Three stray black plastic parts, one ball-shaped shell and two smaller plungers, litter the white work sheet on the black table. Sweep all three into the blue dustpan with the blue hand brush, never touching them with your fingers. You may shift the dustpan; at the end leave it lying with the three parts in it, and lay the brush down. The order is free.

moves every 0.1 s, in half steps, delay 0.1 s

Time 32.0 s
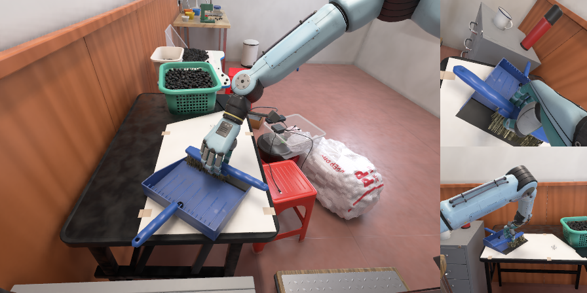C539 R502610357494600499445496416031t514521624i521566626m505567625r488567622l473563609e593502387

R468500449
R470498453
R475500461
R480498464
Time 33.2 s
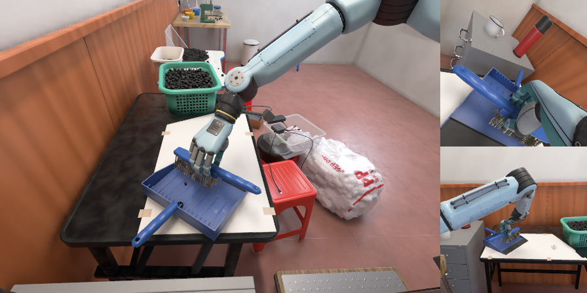C539 R498603356488599491441486421031t515521624i521566626m504567625r488567622l473563609e596503390

R535492641498544502500
R533498645500544500500
R533500645500546500500
R535500645502546500500
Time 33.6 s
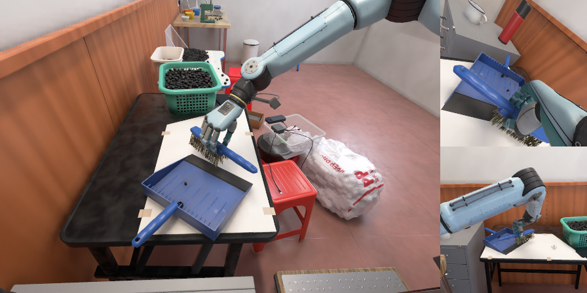C539 R502603379486599493423485438031t515521624i521566626m504567625r488567622l473563609e608503397

R535498645502546502500
R535498643502546502500e545496521
R533498641500544500500
R532498635500542500500
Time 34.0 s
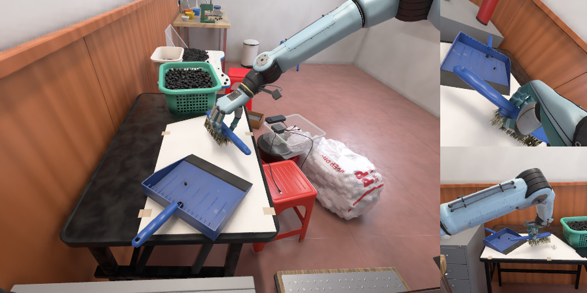C539 R508603402484599497410485459031t515521624i521566626m504567625r488567622l473563609e616503400

R528498616502536500500
R523498588502528500500
R512498553t502532490i500485495
R507496525
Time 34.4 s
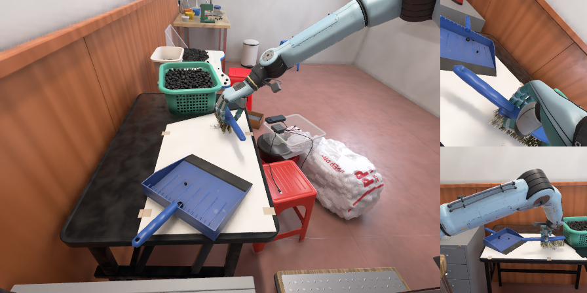C539 R511603419484599500404485475031t515521624i521566625m504567625r488567622l473563609e619503402

hold
R502496500502502500500
hold
hold
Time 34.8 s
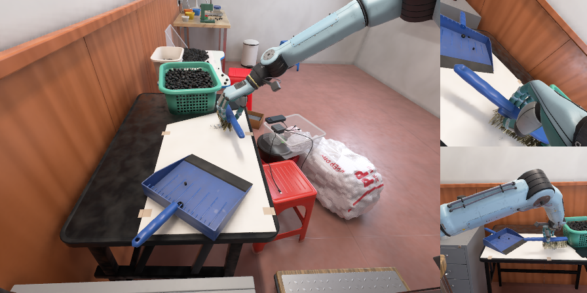C539 R512603420484599501404485476031t516521624i521566625m504567625r488567622l473563609e620503402

hold
R500510498
R500522498502500502500
R502530498
